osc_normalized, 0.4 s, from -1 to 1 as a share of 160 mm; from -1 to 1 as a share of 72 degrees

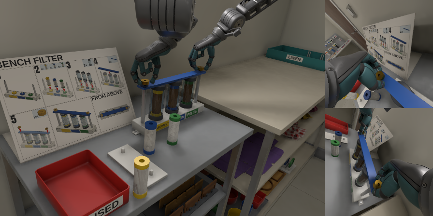R 259 -216 201, 0 -1 -100, 66 75 -1, 30, tips 16 23 124, 24 68 125, 5 69 125, -10 43 56. L 259 92 201, 0 -1 -100, -46 -89 1, 30, tips 14 -24 124, 24 -69 125, 6 -70 126, -10 -43 56. Base. Camera -325 630 487, 61 -66 -44, -70 -71 9

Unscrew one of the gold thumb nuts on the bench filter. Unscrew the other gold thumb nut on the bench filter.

[0.006, -0.001, 0.003, 0.009, -0.004, -0.480, 0.21, -0.001, -0.004, 0.006, 0.000, 0.018, 0.007, 0.006, 0.009, 0.006, 0.005, -0.017, 0.059, 0.007, -0.002, 0.000, 0.002, 0.002, -0.482, 0.20, 0.006, 0.009, -0.001, 0.000, -0.014, 0.000, 0.000, -0.009, 0.000, 0.000, 0.012, 0.058, 0.000, 0.000, 0.000]
